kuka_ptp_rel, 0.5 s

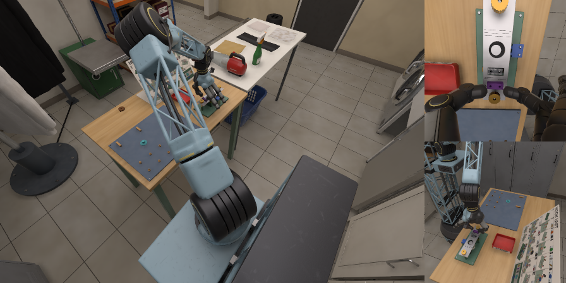R joints 20 55 -42 89 41 52 106, 566 -549 88, -2 -3 -100, -100 2 2, 29, tips 0 -27 158, 30 124 157, 0 25 160, -30 123 159. Torso joints 579. Base. Camera -15 144 863, 36 -47 -81, -80 -60 0

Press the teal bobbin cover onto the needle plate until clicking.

PTP_REL {A1 -9.62, A2 -5.67, A3 -0.64, A4 8.94, A5 -1.00, A6 -2.87, A7 0.44}
GRIP(21.4)
SET_thumb({thumb_x 0.0, thumb_y -0.9, thumb_z 0.2})
SET_middle({middle_x 0.0, middle_y -2.3, middle_z 0.0})
